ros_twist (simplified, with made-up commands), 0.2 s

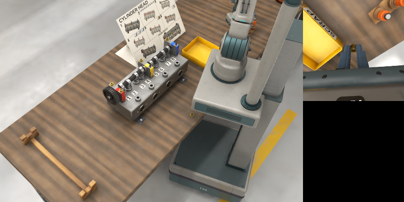R 96 -336 139, -1 0 -100, -81 -58 0, 12. Base. Camera 25 1101 1312, 22 -57 -80, -93 -36 0

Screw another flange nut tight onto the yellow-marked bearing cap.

twist: {linear: {x: 0.184, y: 0.079, z: 0.081}, angular: {x: -0.01, y: -0.03, z: 1.46}}
gripper: {position: 0.007}
cmd_vel: {linear: {x: 0.000, y: 0.000}, angular: {z: 0.00}}
